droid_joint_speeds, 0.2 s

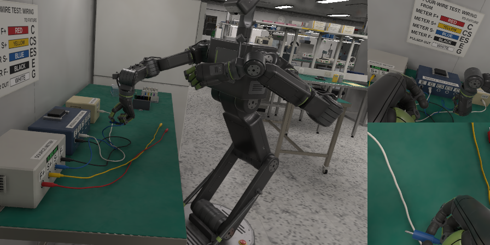R joints 68 18 -74 70 62 -97 -137, 568 -129 66, 59 -6 -80, -80 -17 -58, 1, tips 18 35 106, 18 58 107, 6 45 64, -10 43 56, -22 42 51. L joints 25 71 -8 119 -70 54 -144, 420 205 334, -11 -81 -58, -98 19 -8, 14, tips 17 -27 107, 18 -67 108, 6 -44 74, -10 -40 66, -21 -39 60. Torso joints 441. Base. Camera 1054 1034 512, -57 -77 -31, -82 55 13

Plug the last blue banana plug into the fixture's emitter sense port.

[0.04, 0.02, -0.14, 0.04, -0.19, 0.28, -0.55, 1.00, 0.000, 0.000, 0.000, 0.001, 0.005, 0.006, 0.000, 0.000, 0.000, 0.000, 0.000, 0.000, 0.000, 0.000, 0.000, 0.00, 0.00, 0.00, 0.00, 0.00, 0.00, 0.00, 0.86, 0.000, 0.000, 0.000, 0.000, 0.000, 0.000, 0.000, 0.000, 0.000, 0.000, 0.000, 0.000, 0.000, 0.000, 0.000, 0.000, 0.000, 0.000, 0.00]
